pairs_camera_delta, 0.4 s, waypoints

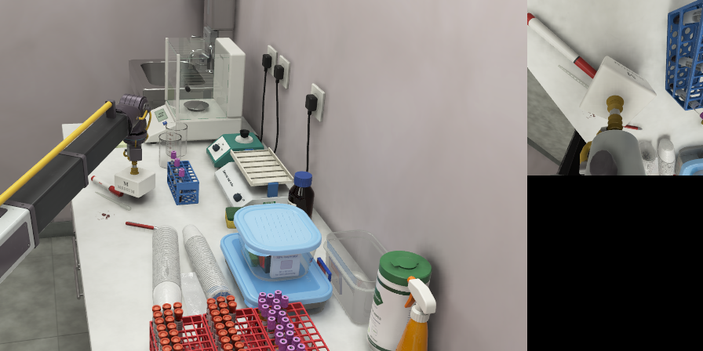R -358 -7 1901, -7 90 43, 96 -6 29, 0. Camera 913, 7 -90 -43

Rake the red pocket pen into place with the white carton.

position x=+44 y=+42 z=-69 rotation rx=+0.6 ry=-9.9 rz=-4.5
